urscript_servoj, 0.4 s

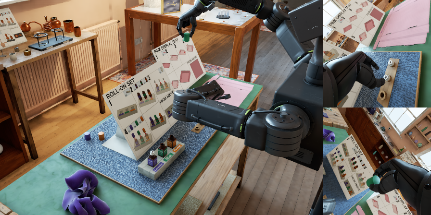R joints 126 34 -99 74 108 -72 12, 595 -142 1303, 0 0 -100, 87 50 0, 18, tips 13 23 105, 20 54 105, 5 54 105, -9 36 47, -18 35 42. L joints 85 0 -105 86 50 -56 68, 496 -161 934, 0 0 -100, -83 56 0, 17, tips 12 -19 104, 13 -60 105, 5 -37 62, -8 -34 55, -18 -33 50. Torso joints 766. Base. Camera -43 885 1678, 51 -68 -52, -80 -60 0
servoj([2.1911, 0.6017, -1.7320, 1.2998, 1.8799, -1.2609, 0.2089]) # right
rq_move(197) # right
set_thumb([0.013, 0.023, 0.105]) # right
set_index([0.020, 0.054, 0.105]) # right
set_middle([0.005, 0.054, 0.105]) # right
set_ring([-0.009, 0.036, 0.047]) # right
set_little([-0.018, 0.035, 0.042]) # right
servoj([1.4811, 0.0059, -1.8314, 1.5017, 0.8735, -0.9738, 1.1924]) # left
rq_move(202) # left
set_thumb([0.012, -0.019, 0.104]) # left
set_index([0.013, -0.060, 0.105]) # left
set_middle([0.005, -0.037, 0.062]) # left
set_ring([-0.008, -0.034, 0.055]) # left
set_little([-0.018, -0.033, 0.050]) # left
set_torso([0.766])
set_base([0.000, 0.000, 0.0000])

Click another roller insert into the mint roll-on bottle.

rq_move(244) # right
set_thumb([0.015, 0.036, 0.102]) # right
set_index([0.019, 0.047, 0.103]) # right
set_middle([0.005, 0.049, 0.103]) # right
servoj([1.4800, 0.0129, -1.8324, 1.5052, 0.8715, -0.9709, 1.1907]) # left
set_thumb([0.013, -0.020, 0.104]) # left
set_middle([0.005, -0.037, 0.061]) # left
set_ring([-0.008, -0.034, 0.054]) # left
